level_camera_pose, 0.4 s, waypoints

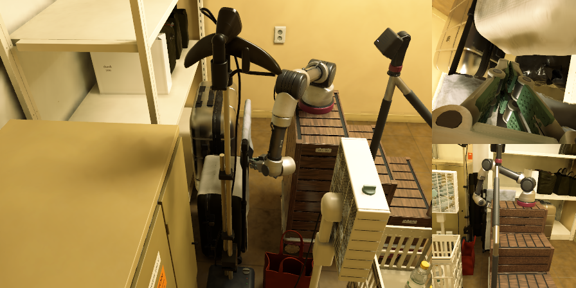R 135 1260 1442, -52 50 69, -80 1 -61, 1. Camera 1955, -2 62 79, 100 4 0
R534815611448550569420501439001

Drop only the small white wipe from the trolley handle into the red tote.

R545807603448550569420501440000
